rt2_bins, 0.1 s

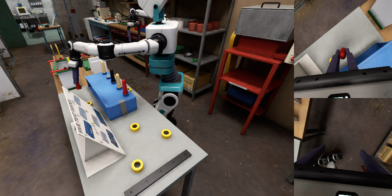R 400 -440 276, 0 0 -100, -50 -87 0, 128. L 617 356 167, 26 7 -96, 28 -96 0, 22. Base. Camera -101 1141 643, 20 -79 -57, -98 -21 -4

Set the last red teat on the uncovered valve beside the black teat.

0 128 128 128 128 128 128 0 118 117 142 128 128 128 216 128 128 128
